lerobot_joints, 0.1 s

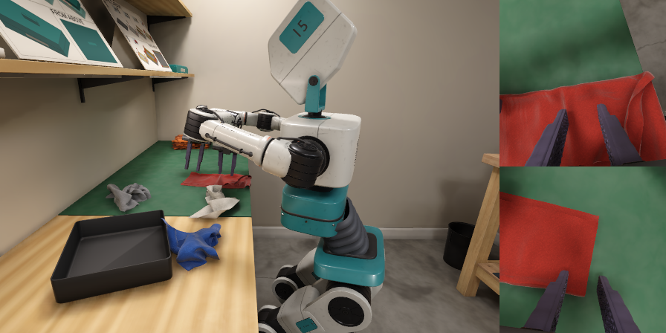R joints 91 21 -82 47 -78 87 -83, 628 -135 43, 2 33 -94, 94 31 13, 42. L joints 103 -3 -97 82 -88 69 14, 461 -153 45, 22 -25 -94, -94 -32 -13, 42. Torso joints 221. Base. Camera -83 875 443, 37 -88 -31, -92 -39 2
{"right_j1.pos": 90.9, "right_j2.pos": 20.9, "right_j3.pos": -81.8, "right_j4.pos": 47.3, "right_j5.pos": -78.4, "right_j6.pos": 87.1, "right_j7.pos": -82.7, "right_grip.pos": 33, "left_j1.pos": 102.8, "left_j2.pos": -2.6, "left_j3.pos": -96.8, "left_j4.pos": 82.3, "left_j5.pos": -88.0, "left_j6.pos": 68.7, "left_j7.pos": 13.6, "left_grip.pos": 33, "t1.pos": 221.4, "forward.pos": 0.0, "left.pos": 0.0, "turn_left.pos": 0.0}

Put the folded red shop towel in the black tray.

{"right_j1.pos": 91.5, "right_j2.pos": 24.0, "right_j3.pos": -82.3, "right_j4.pos": 52.9, "right_j5.pos": -78.0, "right_j6.pos": 89.6, "right_j7.pos": -78.7, "right_grip.pos": 33, "left_j1.pos": 101.7, "left_j2.pos": 3.0, "left_j3.pos": -95.4, "left_j4.pos": 85.4, "left_j5.pos": -85.3, "left_j6.pos": 69.4, "left_j7.pos": 10.4, "left_grip.pos": 33, "t1.pos": 221.4, "forward.pos": 0.0, "left.pos": 0.1, "turn_left.pos": 0.0}
